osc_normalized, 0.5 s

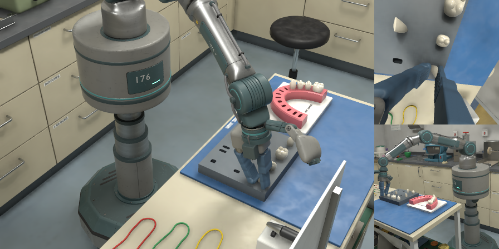R 814 -51 930, 21 9 -97, 91 35 23, 14. Base. Camera 1408 -689 1767, -65 45 -61, 57 82 0

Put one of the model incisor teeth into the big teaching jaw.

[-0.059, 0.069, 0.287, 0.001, -0.007, -0.028, 0.81, 0.000, 0.000, 0.000]
